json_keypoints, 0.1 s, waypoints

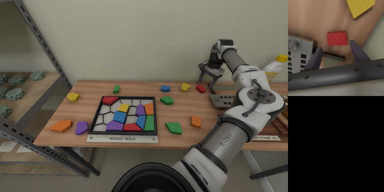R 862 -254 61, 1 0 -100, 76 64 0, 68. Base. Camera 250 15 503, 69 13 -71, 19 -98 0
{"arm": {"points": [861.1, -254.0, 180.7, 828.4, -283.0, 60.6, 895.9, -226.0, 60.9]}, "base": [0.0, 0.0, 0.000]}

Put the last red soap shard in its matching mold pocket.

{"arm": {"points": [860.9, -253.2, 180.5, 828.3, -282.1, 60.3, 895.5, -224.8, 60.7]}, "base": [0.3, -0.1, 0.000]}
